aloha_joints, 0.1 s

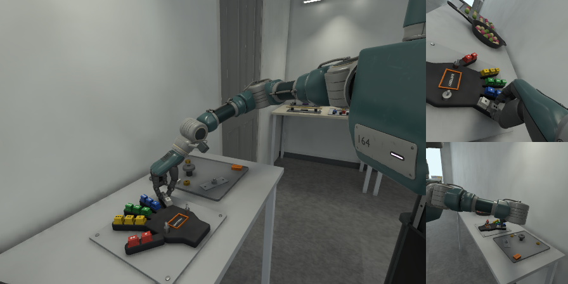R joints 72 66 -92 103 69 -33 13, 555 -215 49, 8 5 -100, 85 52 9, 0, tips 15 37 123, 16 59 125, 7 45 63, -10 43 56, -22 42 51. Torso joints 722. Base. Camera 385 355 407, 2 -95 -31, -100 -1 -3
[1.259, 1.150, -1.599, 1.803, 1.206, -0.575, 0.234, 0.00, 0.015, 0.037, 0.123, 0.016, 0.059, 0.125, 0.007, 0.045, 0.063, -0.010, 0.043, 0.056, -0.022, 0.042, 0.051, 0.722, 0.000, 0.000, 0.000]

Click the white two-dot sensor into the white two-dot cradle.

[1.232, 1.142, -1.612, 1.784, 1.195, -0.554, 0.230, 0.00, 0.019, 0.068, 0.108, 0.022, 0.028, 0.109, 0.007, 0.044, 0.063, -0.010, 0.043, 0.056, -0.021, 0.042, 0.051, 0.721, 0.000, 0.000, 0.000]
